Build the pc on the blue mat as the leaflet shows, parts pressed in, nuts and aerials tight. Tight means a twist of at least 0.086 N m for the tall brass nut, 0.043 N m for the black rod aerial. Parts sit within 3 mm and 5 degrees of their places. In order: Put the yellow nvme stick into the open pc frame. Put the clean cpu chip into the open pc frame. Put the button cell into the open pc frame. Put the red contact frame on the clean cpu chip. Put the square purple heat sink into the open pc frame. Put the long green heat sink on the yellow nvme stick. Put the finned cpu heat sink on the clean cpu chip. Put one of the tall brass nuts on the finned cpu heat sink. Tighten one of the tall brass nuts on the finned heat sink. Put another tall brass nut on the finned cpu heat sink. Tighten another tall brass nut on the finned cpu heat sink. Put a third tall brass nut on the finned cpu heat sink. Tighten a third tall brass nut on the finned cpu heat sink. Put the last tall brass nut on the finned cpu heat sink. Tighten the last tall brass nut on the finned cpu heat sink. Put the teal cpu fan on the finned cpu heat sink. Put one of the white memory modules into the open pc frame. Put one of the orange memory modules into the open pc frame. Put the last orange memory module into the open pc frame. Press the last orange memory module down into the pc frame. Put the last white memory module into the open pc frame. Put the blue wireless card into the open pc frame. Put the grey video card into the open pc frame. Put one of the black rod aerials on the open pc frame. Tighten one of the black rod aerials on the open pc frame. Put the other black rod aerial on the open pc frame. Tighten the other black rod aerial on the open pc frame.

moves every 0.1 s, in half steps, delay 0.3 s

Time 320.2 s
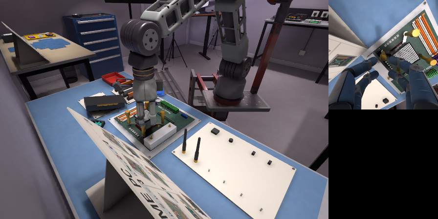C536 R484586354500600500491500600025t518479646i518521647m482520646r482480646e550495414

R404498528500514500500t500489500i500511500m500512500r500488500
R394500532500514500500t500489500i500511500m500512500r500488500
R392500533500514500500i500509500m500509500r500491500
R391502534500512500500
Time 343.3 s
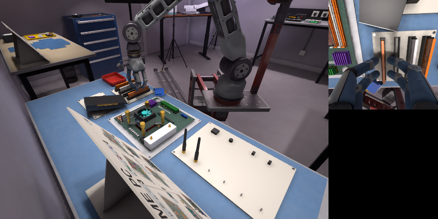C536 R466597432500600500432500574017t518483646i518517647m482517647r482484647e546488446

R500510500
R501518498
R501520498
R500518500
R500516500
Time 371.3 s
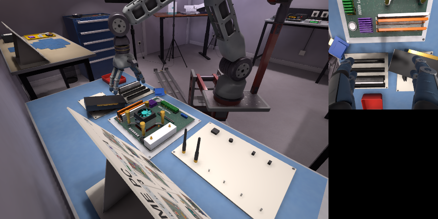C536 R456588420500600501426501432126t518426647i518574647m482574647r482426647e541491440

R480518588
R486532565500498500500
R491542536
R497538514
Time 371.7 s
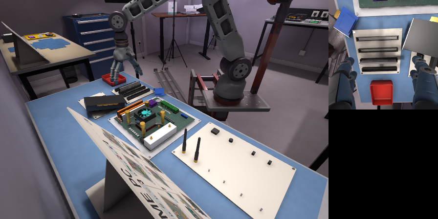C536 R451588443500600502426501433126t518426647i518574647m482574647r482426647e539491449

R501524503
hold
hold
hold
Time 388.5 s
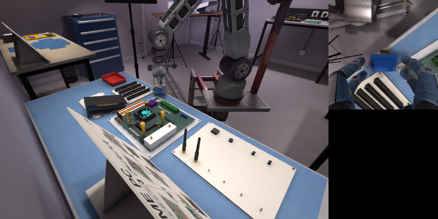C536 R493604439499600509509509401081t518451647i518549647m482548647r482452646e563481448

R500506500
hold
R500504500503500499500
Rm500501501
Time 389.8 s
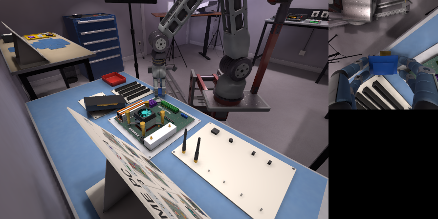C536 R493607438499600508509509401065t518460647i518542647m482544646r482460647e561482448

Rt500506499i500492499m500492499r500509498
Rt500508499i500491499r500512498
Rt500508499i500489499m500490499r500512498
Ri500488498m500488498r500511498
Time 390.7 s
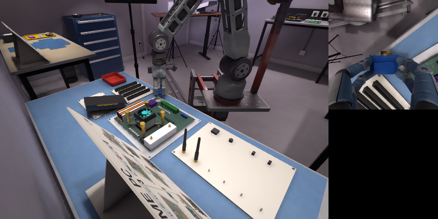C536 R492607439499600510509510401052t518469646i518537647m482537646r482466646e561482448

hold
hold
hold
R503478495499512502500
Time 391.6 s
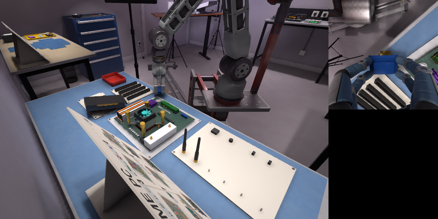C536 R493602438499600509500509400052t518468646i518536647m482536646r482466646e565481448

R515488458497576505500
R518496453495576504500
R520500449495576504500
R520500449498578503500
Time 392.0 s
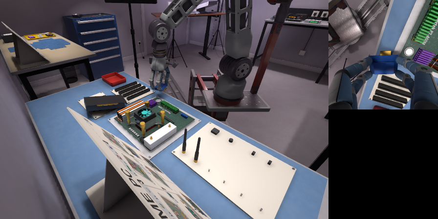C536 R495596432499600508450507414052t518468646i518536647m482536646r482466646e569479448

R518500448496578502500r500512498
R518500448496576502500
R519500451496576502500
R519502451496576502500
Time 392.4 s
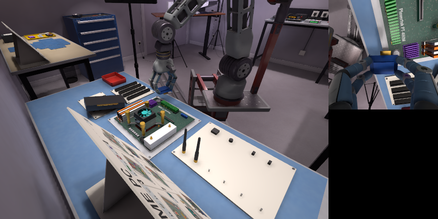C536 R499595422500600506411502454052t518468646i518536647m482536646r482466646e571479446

R518500448496576502500
R518500448496576502500
R518502453497574501500
R515504458496570500500
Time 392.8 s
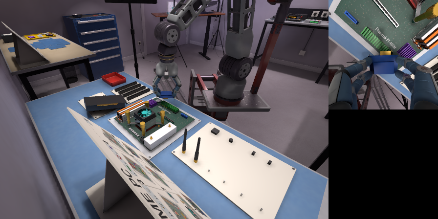C536 R503595411500600504400499509052t518468646i518536646m482536646r482465646e571479444

R511506465497556501500
R509506475497540501500
R506504485498520499500
R503500495498506499500
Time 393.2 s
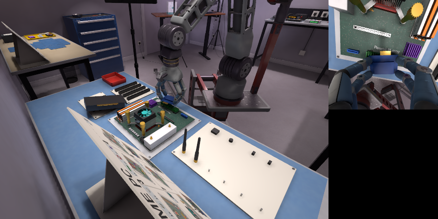C536 R506596400500600502420499559052t518468646i518536646m482536646r482465646e571480441

R500500500
R499500502
hold
hold
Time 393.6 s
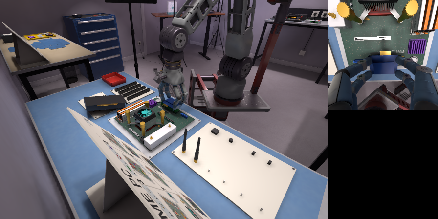C536 R507596397500600501432500573052t518468646i518536646m482536646r482465646e571480440

hold
R500502500498502499500
R502506504495504497500
R503510506493504496500
R501510505493504496500
R501510503
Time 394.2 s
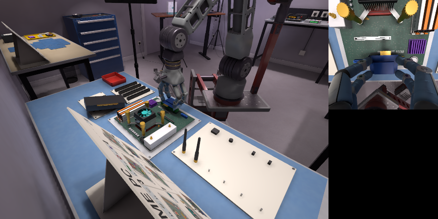C536 R507597397501600500432500573052t518468646i518536646m482536646r482465646e571480440

R500512500
R500512500
R500498500
R500498500
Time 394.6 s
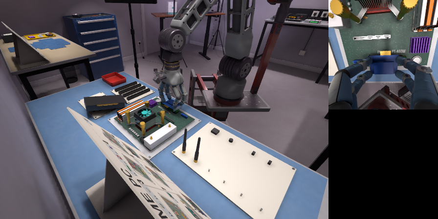C536 R508599398503600496434505575052t518468646i518536646m482536646r482465646e570480440

hold
hold
hold
hold
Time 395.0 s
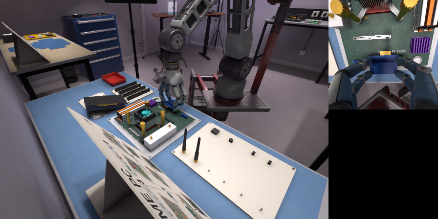C536 R508599398503600495434506575052t518468646i518536646m482536646r482465646e570480440

Rt500504499i500490498m500490498r500511498
Rt500497501i500498500m500498500r500502500
R500500500499498497500t500489500i500508500m500507500r500492500
Rt500485500i500512500m500512500r500488500
R500492500500500500500r500488500
R500484500
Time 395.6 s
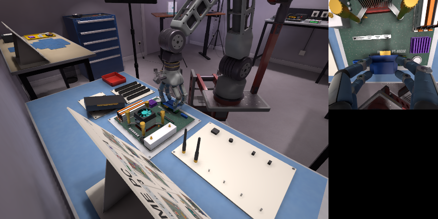C536 R508599398503600496434505575052t518467646i518535646m482536646r482465646e570480440

R499478502
R499476502r500499500
R500482500
R500494500
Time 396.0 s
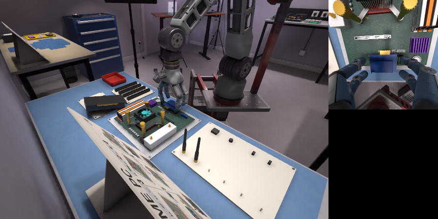C536 R508597398504600495434506575077t518453646i518546646m482547646r482453647e571480441

hold
hold
R501500498
R502500497
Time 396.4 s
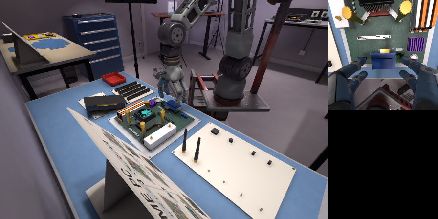C536 R508594398504600495434506575078t518452646i518547646m482547646r482453647e572479442

R503500495 B499500499
R506500494 B498499497
R507500492500498500500 B497499496
R509500489 B496499496
R511500485500498500500 B496499496
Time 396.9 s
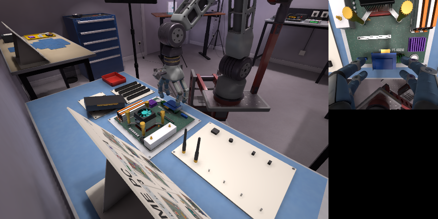C536 R508594397504600495434506575078t518452646i518547646m482547646r482453647e572479442

R512500484500498500500 B495499495
R514500483500498500500 B495499495
R515500481500498500500 B494498494
R517500478500496500500 B493498493
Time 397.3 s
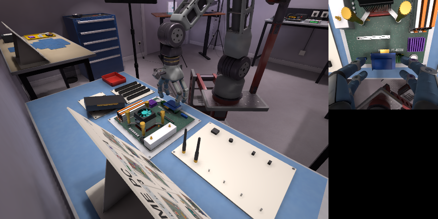C536 R508594398504600496434506575078t518452646i518547646m482547646r482453647e571479443

R518500476 B492498492
R522500473498496499500 B492498491
R523500472 B492497490
R526500471500496500500 B491497490
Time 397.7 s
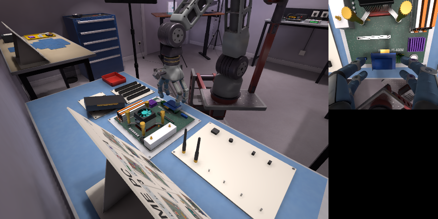C536 R508594398503600496434505575078t518452646i518547646m482547646r482453647e570479445

R527500469500496500500 B490497490
R528500467500496500500 B490497490
R528500463500496500500 B489497488
R531500462500494500500 B488496488
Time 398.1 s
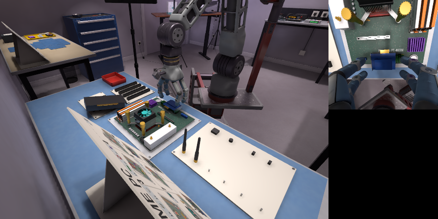C536 R508594398504600496434506575078t518452646i518547646m482547646r482453647e567479448

R533500462498494499500 B488495487
R534500460498494499500 B488496487
R535500458500496500500 B488496486
R538500457500494500500 B487495486
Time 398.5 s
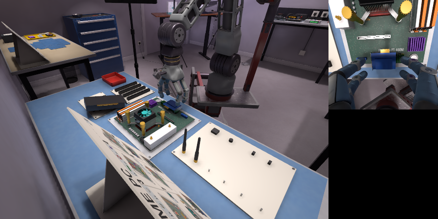C536 R508594398503600496434505575078t518452646i518547646m482547646r482453647e565479452

R538500457500494500500 B486495485
R541500457498494499500 B486494485
R543502453499494497500 B486494485
R543500453501494498500 B485494485
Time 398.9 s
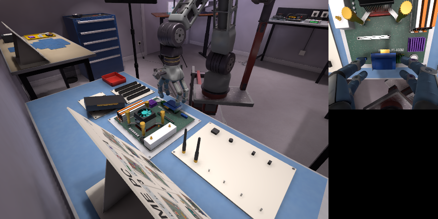C536 R508594398503600496434505575078t518452646i518547646m482547646r482453647e561479456

R544498451500494500500 B485493484
R545500450498494499500 B485493483
R547500451498494499500 B485493483
R548500452500492500500 B485493483
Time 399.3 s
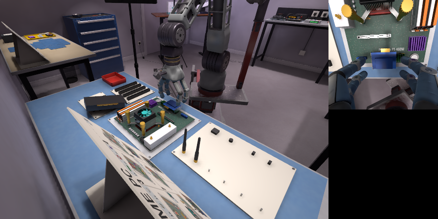C536 R508594398504600496434506575078t518452646i518547646m482547646r482453647e556480461

R549500450500492500500 B485493483
R550500448500494500500 B485492483
R550500448498494499500 B485491483
R552500449498492499500 B484491483
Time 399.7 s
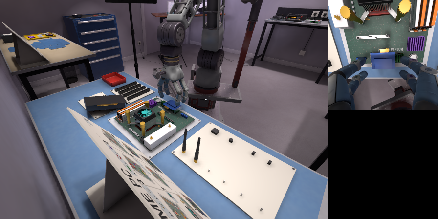C536 R508594398504600496434506575078t518452646i518547646m482547646r482453647e551480465

R553500447500492500500 B484492482
R553500447500494500500 B485491482
R553502447498494499500 B485490482
R553500447498492499500 B485491483
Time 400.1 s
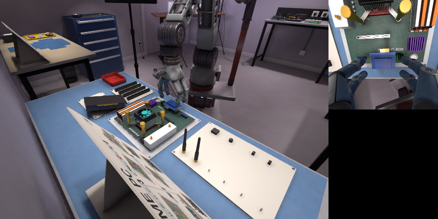C536 R508594398504600495434506575078t518452646i518547646m482547646r482453647e546481470

R555500448500492500500 B485491483
R555500448500494500500 B485490482
R554500450499494497500 B485490482
R554500450499492497500 B486490483
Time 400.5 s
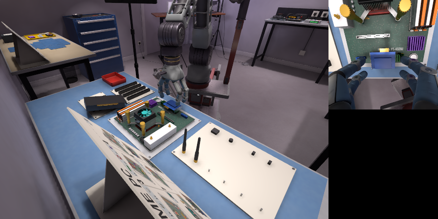C536 R508594398503600495434506575078t518452646i518547646m482547646r482453647e541483474

R556502451500492500500 B487490483
R553500452500494500500 B486490483
R553498452498494499500 B486490483
R555500453498494499500 B487490484
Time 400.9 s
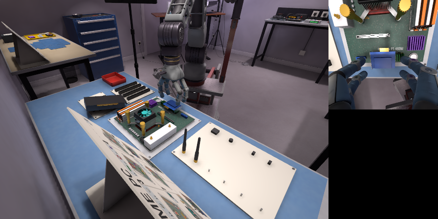C536 R508594399504600496434506575079t518452646i518547646m482547646r482453647e536485477

R554500455500494500500 B488490484
R552502454500494500500 B488490484
R551502455500494500500 B488490484
R550500457498494499500 B488490485
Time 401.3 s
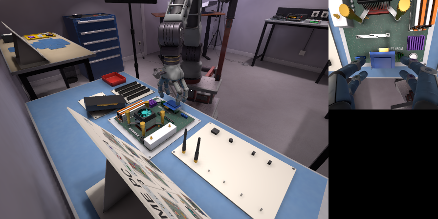C536 R508594399504600495434506575079t518452646i518547646m482547646r482453647e532487480

R549500459498494499500 B489490485
R548500461500494500500 B490490486
R548500461500494500500 B490491486
R547500462500494500500 B490492486
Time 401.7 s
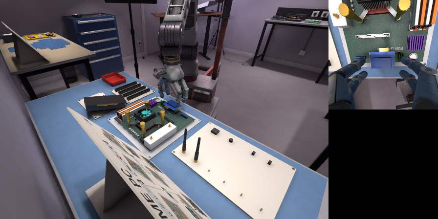C536 R507594399503600495434506575079t518452646i518547646m482547646r482453647e528490483

R543500465500494500500 B491491487
R541502464 B492491488
R539500467498496499500 B491492488
R538500469498494499500 B492492489
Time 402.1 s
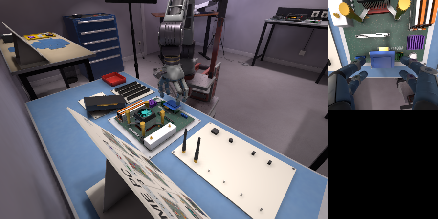C536 R508594399503600495434506575079t518452646i518547646m482547646r482453647e525492485

R537498471 B493492489
R535502471501496498500 B493493490
R534500473 B494494490
R530502476500496500500 B494494491
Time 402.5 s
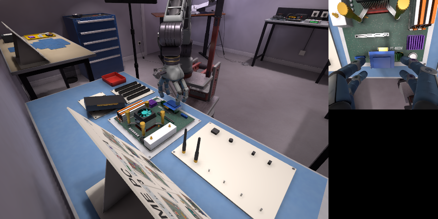C536 R507594399503600495434506575079t518452646i518547646m482547646r482453647e522495487

R529500477 B495494492
R528500479500496500500 B495494493
R524500482 B495495493
R523498483 B496496494
